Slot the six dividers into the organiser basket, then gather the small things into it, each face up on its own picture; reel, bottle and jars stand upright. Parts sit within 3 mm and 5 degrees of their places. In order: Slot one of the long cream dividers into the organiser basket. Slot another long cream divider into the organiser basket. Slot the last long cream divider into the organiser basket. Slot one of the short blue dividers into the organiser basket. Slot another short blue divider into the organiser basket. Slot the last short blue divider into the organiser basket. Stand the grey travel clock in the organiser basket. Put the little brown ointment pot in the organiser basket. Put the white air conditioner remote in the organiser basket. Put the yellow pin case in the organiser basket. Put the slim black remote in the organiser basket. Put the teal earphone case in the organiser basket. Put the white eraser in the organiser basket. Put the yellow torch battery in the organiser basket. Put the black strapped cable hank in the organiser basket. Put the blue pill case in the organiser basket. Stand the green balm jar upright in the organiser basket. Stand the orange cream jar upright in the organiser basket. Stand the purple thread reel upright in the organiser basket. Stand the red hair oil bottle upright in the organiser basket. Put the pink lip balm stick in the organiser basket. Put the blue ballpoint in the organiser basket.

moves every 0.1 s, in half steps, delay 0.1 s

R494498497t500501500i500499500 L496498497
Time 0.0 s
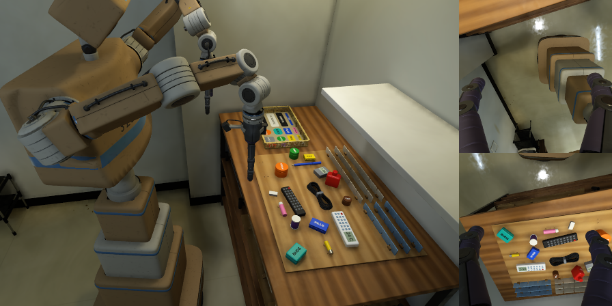C537 R516643430500600500505500600126t500426646i500574647e468568403 L480637516500600500495500400126t500575646i500426647e454550561

R492498490t500512500i500488500
R485498481 L498496498
R477498468t500511499i500489499e507484446
R471498456t500507499i500490499e504476432
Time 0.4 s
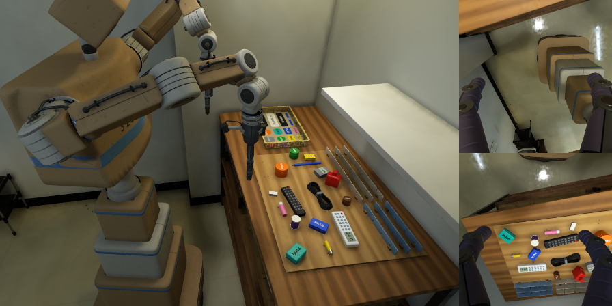C537 R515643428500600500504500600109t500437646i500563647e469567400 L480637516500600500495500400126t500575646i500426647e454550561

R474498465t500506500i500489500e501482449
Rt500505500i500488500
R494498497t500506500i500488500
Rt500507500i500488500
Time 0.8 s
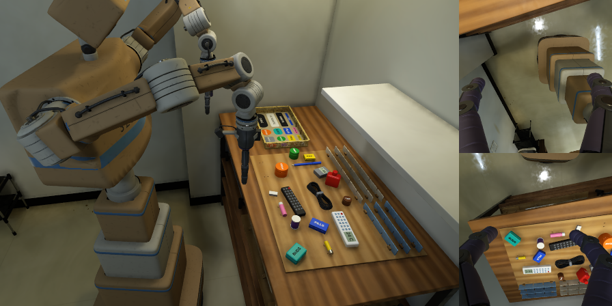C537 R511643422500600500504500600092t500443646i500552647e469563389 L480637516500600500495500400126t500575646i500426647e454550561

Rt500508500i500488500
Rt500508500i500488500
R494498497t500508500i500488500
R493496495t500508500i500488500
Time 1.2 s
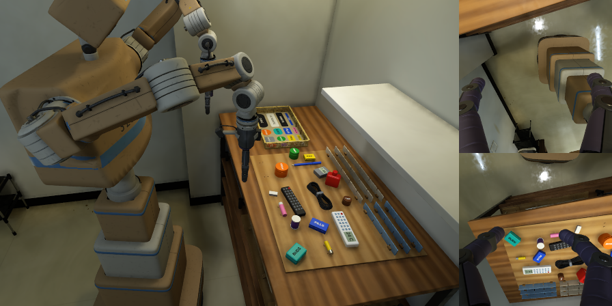C537 R512644422500600500505500600066t500453646i500536647e469563389 L480637516500600500495500400126t500575646i500426647e454550561

R491496494t500508500i500488500
Rt500511500i500490500
Rt500512500i500495500
Rt500512500i500496500
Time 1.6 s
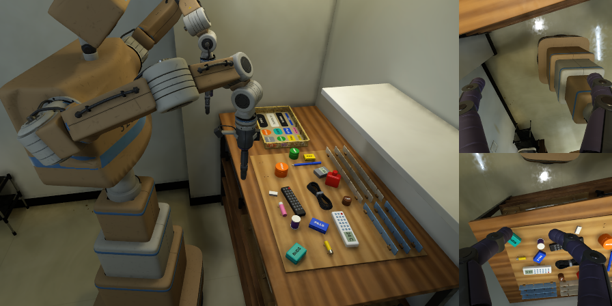C537 R511643422500600500505500600042t500465646i500524647e469563388 L480637516500600500495500400126t500575646i500426647e454550561

Rt500512500i500498500
Rt500504499i500490498
R496498497502500500500t500504500i500499500
R495502495506502503500t500505499i500492498
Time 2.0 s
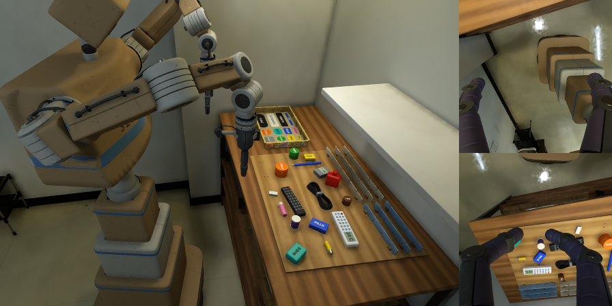C537 R511643422500600500505500600025t500476646i500518646e469563388 L480637516500600500495500400126t500575646i500426647e454550561

R493508493513504508500t500502501i500504501
R490512490518506513500
R490512486524508516500
R489516484531512520500
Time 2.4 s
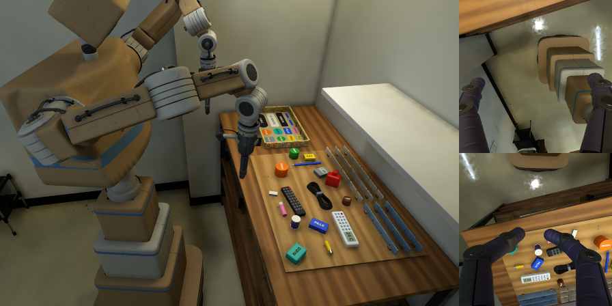C537 R510646421492599510509490599025t500478646i500519646e470565383 L480637516500600500495500400126t500575646i500426647e454550561

R490516478537514521500
R489516468543516524500
R491516458549520523500
R495516446549524521500
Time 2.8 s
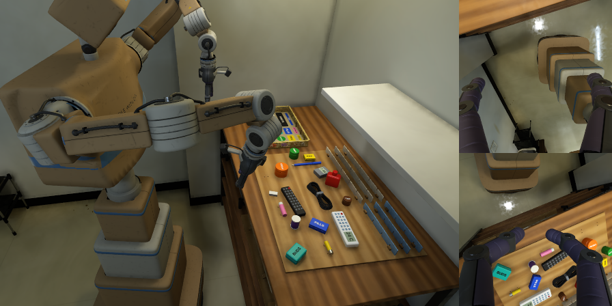C537 R508649416478589540523465591026t500478647i500521647e472574369 L480637516500600500495500400126t500575646i500426647e454550561

R494516430553528519500
R495516412554532514500
R493516389555536510500
R485516367552540505500
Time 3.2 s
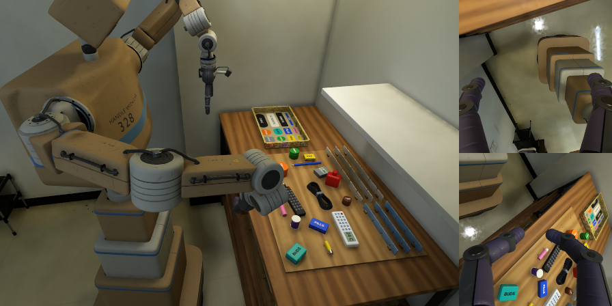C537 R509653400481563575547439563026t500478647i500521647e467588347 L480637516500600500495500400126t500575646i500426647e454550561

R474514345547546498500
R459512326540548493500
R436508306530552489500
R415502300519552485500e388522434
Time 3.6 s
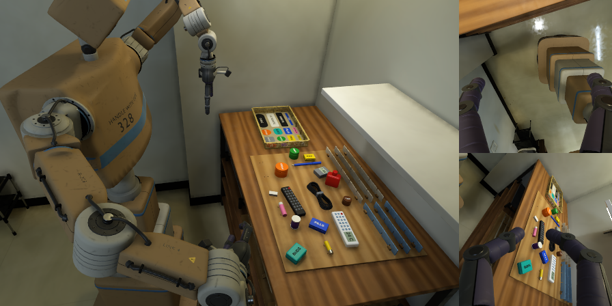C537 R504655365512534593561423520026t500478647i500521647e448601325 L480637515500600500495500400126t500575646i500426647e454550561

R390500290507554483500
R367496298491550484500
R344492302471548491500
R327486314455544502500
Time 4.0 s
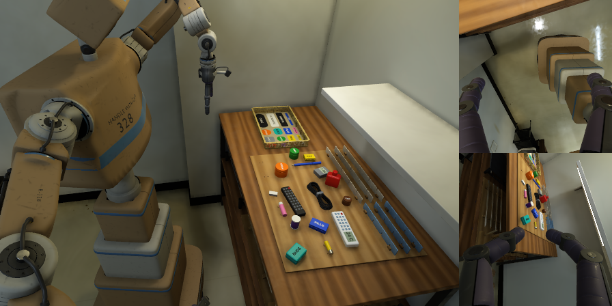C537 R480655317551531580554416498026t500478647i500521647e421603312 L480637515500600500495500400126t500575646i500426647e454550561

R328478336445536515500e398432490
R327468350437528525500e417420500
R340452371433518535500e442410508
R359440390436510542500e465410514
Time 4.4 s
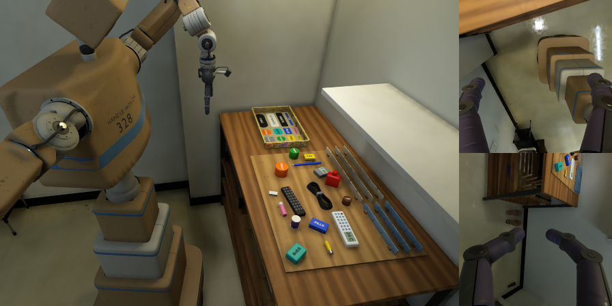C537 R443651280562565544564426518026t500478647i500521647e398588308 L480637515500600500495500400126t500575646i500426647e454550561

R369424400439504546500e482408519
R392416418445500545500e501420520
R409408429450498544500e512426522
R430406445456496543500e518436523
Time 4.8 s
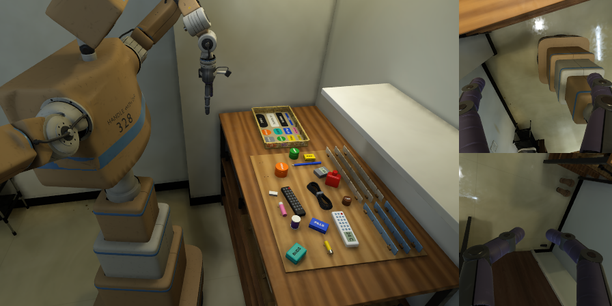C537 R417634257537592507583463542026t500478647i500521647e393568312 L480637515500600500495500400126t500575646i500426647e455550561

R447406456461494540500e524442523
R463414467468492533500e527454521
R474424473473494528500e527464517
R483436483479494525500
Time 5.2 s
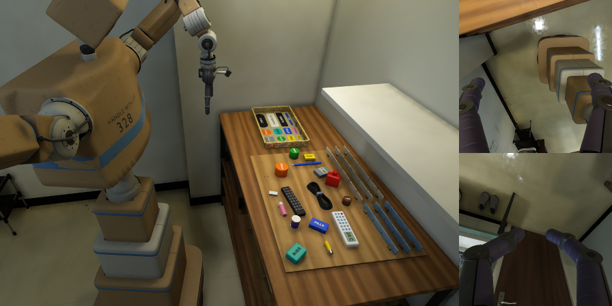C537 R406615246512597480585500552026t500478647i500521647e398555317 L480637515500600500495500400126t500575646i500426647e455550561

R490450490485496518500
R495468495490498510500
R496486499495498505500
R498494502
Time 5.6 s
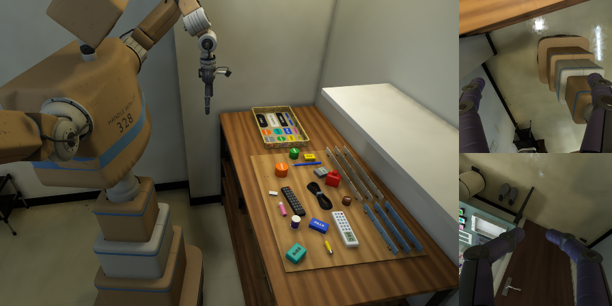C537 R405606243501596471583515553026t500478647i500521647e401550320 L480637515500600500495500400126t500575646i500426647e455550561

hold
hold
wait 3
R499496508
R498496510
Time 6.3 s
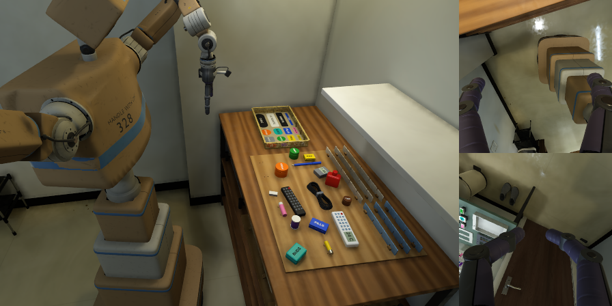C537 R405606243501596470583516554026t500478647i500521647e401550321 L480637515500600500495500400126t500575646i500426647e454550561

hold
hold
hold
B500500501
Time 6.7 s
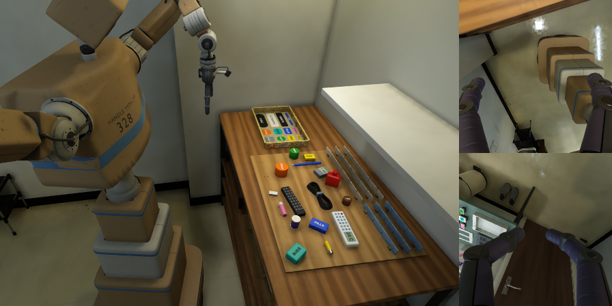C537 R405606244501596470583516554026t500478647i500521647e400549321 L480637515500600500495500400126t500575646i500426647e454550561

B502502509
B504506524
B506509539
B508512550
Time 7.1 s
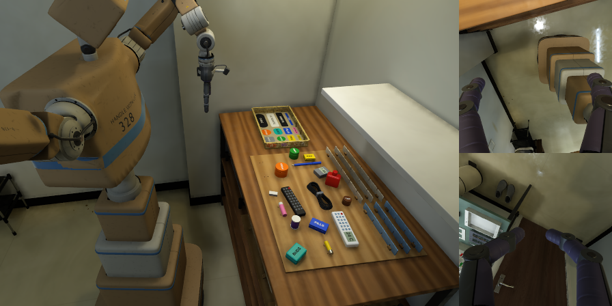C537 R416606246502596471580516558026t500478647i500521647e406549323 L477637521500600500500500400126t500575646i500426647e452550564

B510514560
B511515567
B511516570
B511516568
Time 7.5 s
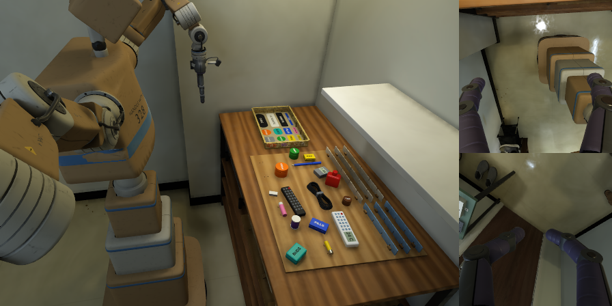C537 R460606259508596471568516572026t500478647i500521647e433549332 L468637541500600500519500402126t500575646i500426647e435550578

B510515562
B509513554
B507510541
B505507529
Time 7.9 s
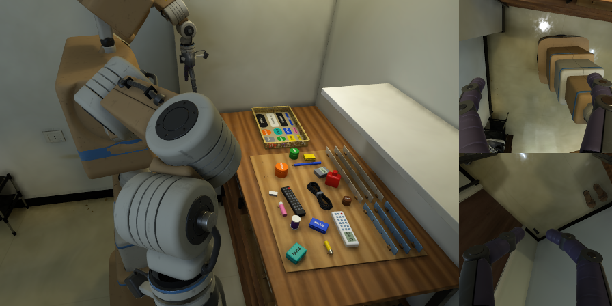C537 R497605279512596473554516583026t500478647i500521647e459549346 L455637558500600500536500407126t500575646i500426647e415550588

B502503514
B502501509
B505502519
B509505534
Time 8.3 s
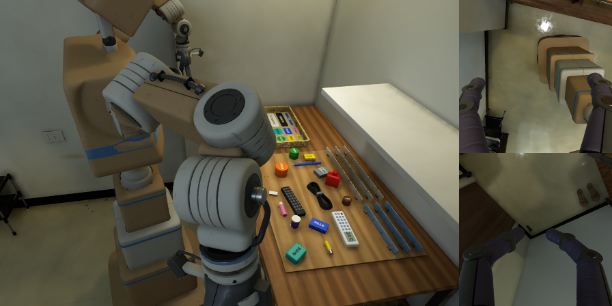C537 R507606285514596474549516585026t500478647i500521647e467549352 L451637561500600500541500409126t500575646i500426647e408550591

B512507548
B515509559
B517510567
B517511571
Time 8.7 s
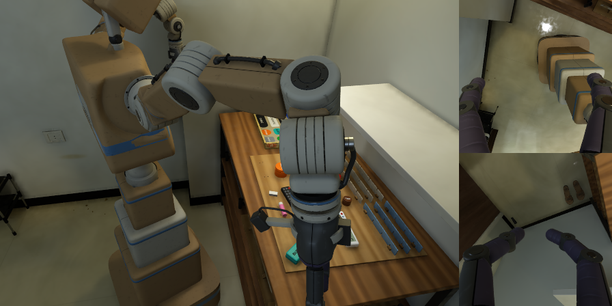C537 R538605309518596476535516592026t500478647i500521647e486549366 L440637573500600500555500416126t500575646i500426647e395551594

B517511569
B516510563
B514508556
B511506545
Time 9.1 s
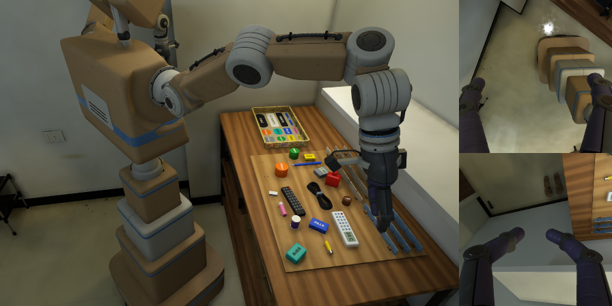C537 R572606346522596480516516597026t500478647i500521647e510549391 L422637584500600500571500429126t500575646i500426647e373550596

B508504532
B504503517
B502501509
B504500515
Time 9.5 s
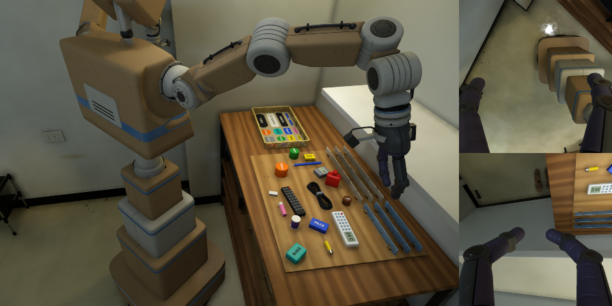C537 R584606362524596482508516598026t500478647i500521647e520549406 L415637587500600500576500435126t500575646i500426647e363550595

B509500530
B513501545
B517501556
B519502564
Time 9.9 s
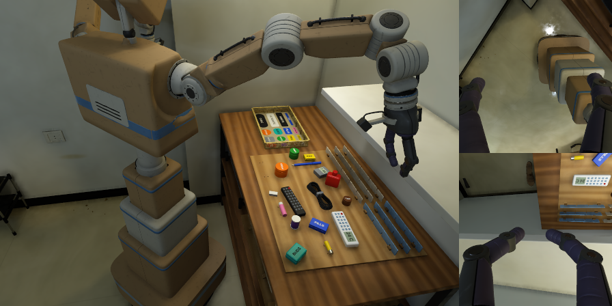C537 R599606385526596485497516599026t500478647i500521647e529549418 L406637590500600500583500444126t500575646i500426647e356550593

B520502568
B520502568
B519502565
B517501557
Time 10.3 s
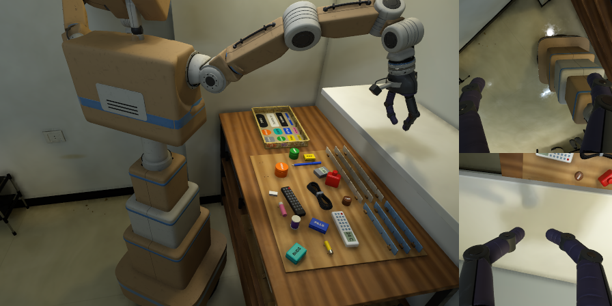C537 R620606432528596491477516596026t500478647i500521647e544549450 L389637593500600500593500462126t500575646i500426647e339550586

B514501547
B510501535
B505500519
B503499509
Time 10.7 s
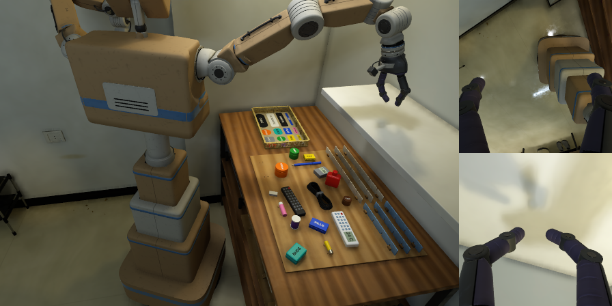C537 R628606462529596494465516592026t500478647i500521647e552549474 L380637593500600500597500474126t500575646i500426647e329550578

B504498515
B508497529
B513495544
B516494555
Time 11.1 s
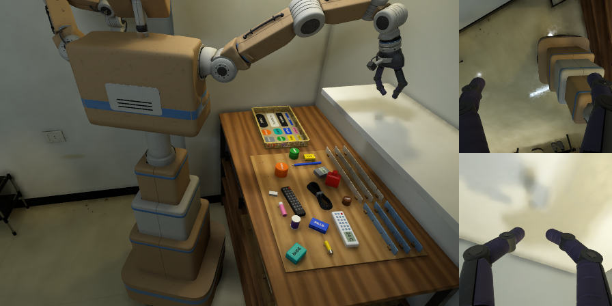C537 R632606478529596497459516590026t500478647i500521647e555549483 L375637592500600500598500481126t500575646i500426647e326550575

B518493565
B519493570
L497498495 B519493568
B519493565
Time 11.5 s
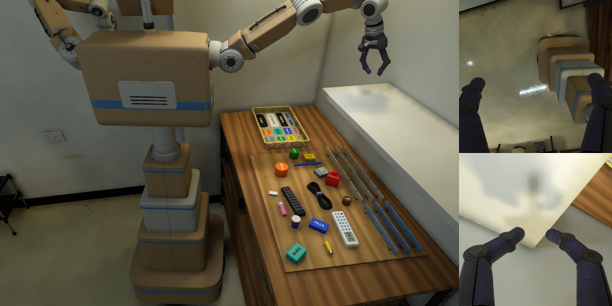C537 R637606528529596502442516580026t500478647i500521647e560549514 L363637588500600500600500501126t500575646i500426647e319550562

B517493558
B513495547
B509496532
B504498516
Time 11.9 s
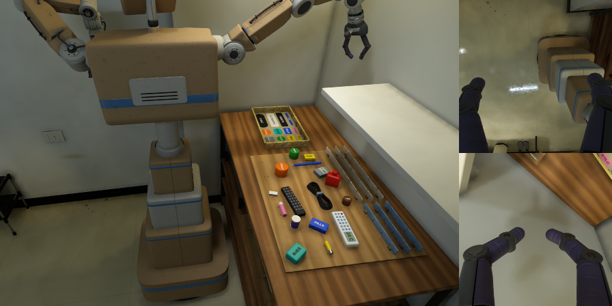C537 R635606568529596507430516569026t500478647i500521647e560549544 L354637583500600500599500517126t500575646i500426647e314550549

hold
hold
hold
hold
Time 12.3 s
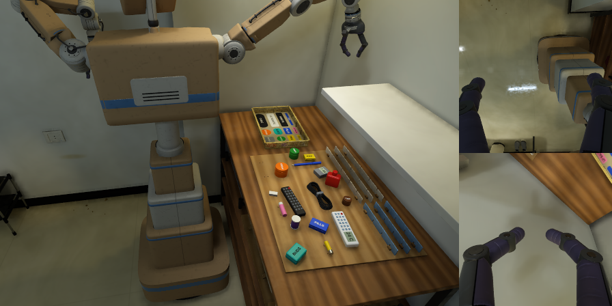C537 R634606570529596508429516568026t500478647i500521647e560549549 L353637581500600500598500518126t500575646i500426647e314550546

hold
hold
hold
hold
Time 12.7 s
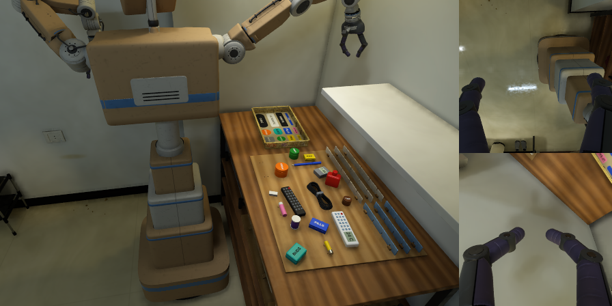C537 R634606571529596507429516568026t500478647i500521647e560549549 L353637582500600500598500518126t500575646i500426647e314550547

R496500497 L498502498
R498508498e499512504 L498510498e497524508
R498518498e499522504 L498518498e492542511
R496526497e499532504 L496528497e492550511
